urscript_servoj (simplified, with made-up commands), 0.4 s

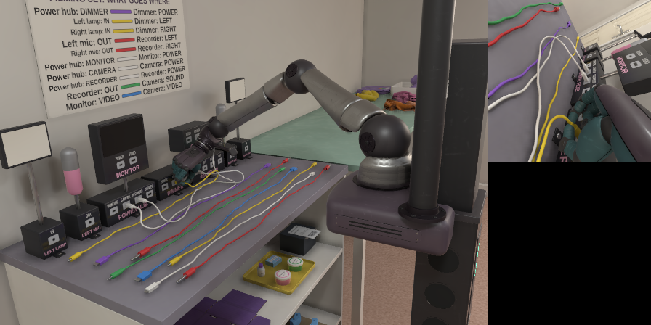R joints 29 70 32 58 27 55 -132, 714 0 33, 39 17 -91, -5 99 16, 0, tips 19 37 105, 19 51 106, 7 45 63, -10 41 57, -21 41 51. Torso joints 623. Base. Camera -194 988 519, 53 -80 -30, -84 -54 -5
servoj([0.5016, 1.2147, 0.5537, 1.0094, 0.4665, 0.9650, -2.3035])
rq_move(255)
set_thumb([0.019, 0.037, 0.105])
set_index([0.019, 0.051, 0.106])
set_middle([0.007, 0.045, 0.063])
set_ring([-0.010, 0.041, 0.057])
set_little([-0.021, 0.041, 0.051])
set_torso([0.623])
set_base([0.000, 0.000, 0.0000])

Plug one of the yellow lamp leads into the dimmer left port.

servoj([0.4784, 1.2390, 0.5451, 0.9432, 0.4597, 0.9890, -2.2823])
rq_move(254)
set_thumb([0.020, 0.053, 0.096])
set_index([0.023, 0.038, 0.098])
set_ring([-0.010, 0.042, 0.057])
set_little([-0.021, 0.042, 0.051])
